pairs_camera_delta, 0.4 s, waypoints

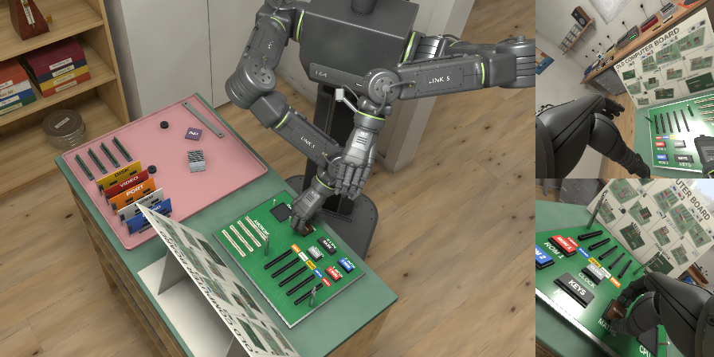R 100 124 1403, -5 62 78, -78 47 -42, 25, tips 13 20 105, 20 57 106, 6 58 106, -8 34 55, -18 32 50. L 169 -8 1137, -4 62 78, 37 -71 59, 81, tips 13 10 103, 18 -89 104, 3 -90 105, -11 -90 102, -24 -88 86. Base. Camera 1202, 4 -63 -78

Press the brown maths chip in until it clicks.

R: position x=+1 y=-2 z=-2 rotation rx=-0.1 ry=+0.6 rz=+0.5 grip=-15 thumb thumb_x=+1 thumb_y=+12 thumb_z=-3 index index_x=-1 index_y=-10 index_z=-3 middle middle_x=-1 middle_y=-8 middle_z=-2 ring ring_x=+0 ring_y=+0 ring_z=-1 little little_x=+0 little_y=+0 little_z=+0 | L: position x=+1 y=+0 z=+0 | base forward=+0 left=+0 turn_left=+0.0
